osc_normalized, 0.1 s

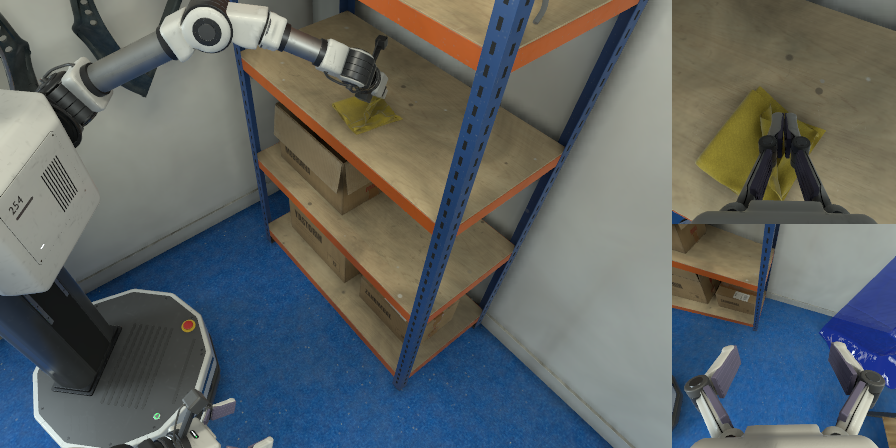R 598 -322 934, 63 57 -52, 76 -57 30, 96. L 755 509 1015, 27 64 -72, 92 -39 -1, 0. Camera 761 -547 1763, -7 63 -78, 99 12 1

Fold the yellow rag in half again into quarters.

[0.000, 0.000, 0.000, 0.000, 0.000, 0.000, -1.00, 0.041, -0.012, -0.025, -0.005, 0.003, -0.100, 0.99]
